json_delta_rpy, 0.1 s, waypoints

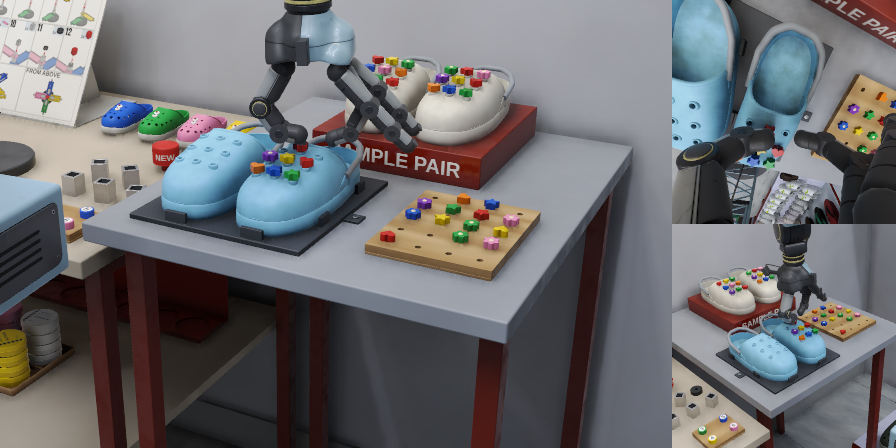R 689 -143 940, 2 -6 -100, 22 -97 6, 22, tips 0 -23 155, 30 124 157, 0 23 160, -30 122 159. Camera -504 -618 1386, 86 32 -40, 36 -93 1

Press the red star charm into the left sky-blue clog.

{"arm": {"position": {"x": 0.8, "y": -2.0, "z": -12.1}, "rotation": {"roll": -0.4, "pitch": 0.0, "yaw": -0.1}, "grip": 0.16, "thumb": {"thumb_x": 0.0, "thumb_y": -1.5, "thumb_z": 3.6}, "index": {"index_x": 0.0, "index_y": -0.1, "index_z": 0.1}, "middle": {"middle_x": 0.0, "middle_y": 0.8, "middle_z": -0.1}, "ring": {"ring_x": 0.0, "ring_y": 2.8, "ring_z": -2.6}}}
